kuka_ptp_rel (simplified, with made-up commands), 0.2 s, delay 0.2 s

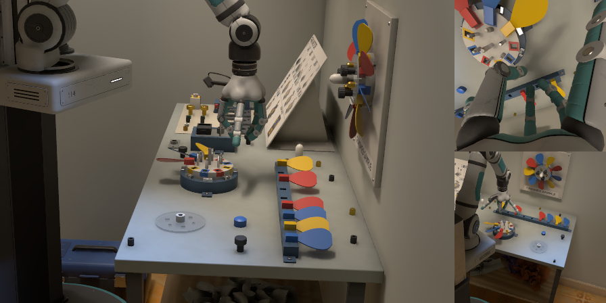R joints -21 26 115 1 37 -14, 505 177 116, 1 2 -100, 82 57 2, 28, tips 0 -23 146, 113 -37 129, 13 18 146, -13 18 147, -112 -36 129. Torso joints 633. Camera 1183 -1358 614, -40 86 -31, 90 43 3

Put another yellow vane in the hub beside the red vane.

PTP_REL {A1 -1.28, A2 3.49, A3 -6.02, A4 -0.35, A5 3.44, A6 -17.90}
